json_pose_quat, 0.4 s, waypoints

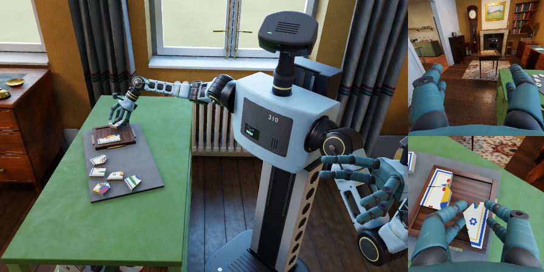R 264 -766 838, 63 -15 -77, -14 -99 7, 28, tips 19 -23 130, 19 22 130, -19 27 131, -19 -27 131. L 361 371 1241, 85 -52 -7, -52 -85 -7, 112, tips 19 66 131, 19 -66 131, -19 -66 131, -19 66 131. Base. Camera 872 533 1644, -57 -62 -54, -75 67 2
{"right": {"position": [0.264, -0.766, 0.838], "rotation": [0.058, 0.938, -0.053, 0.337], "gripper": 0.028, "thumb": [0.019, -0.023, 0.130], "index": [0.019, 0.022, 0.130], "middle": [-0.019, 0.027, 0.131], "ring": [-0.019, -0.027, 0.131]}, "left": {"position": [0.361, 0.371, 1.241], "rotation": [0.162, 0.698, -0.221, 0.662], "gripper": 0.112, "thumb": [0.019, 0.066, 0.131], "index": [0.019, -0.066, 0.131], "middle": [-0.019, -0.066, 0.131], "ring": [-0.019, 0.066, 0.131]}, "base": [0.000, 0.000, 0.000]}

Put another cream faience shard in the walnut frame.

{"right": {"position": [0.264, -0.764, 0.824], "rotation": [0.060, 0.942, -0.052, 0.327], "thumb": [0.019, -0.022, 0.131], "index": [0.019, 0.021, 0.130], "middle": [-0.019, 0.021, 0.130], "ring": [-0.019, -0.021, 0.130]}, "left": {"position": [0.360, 0.371, 1.242]}}
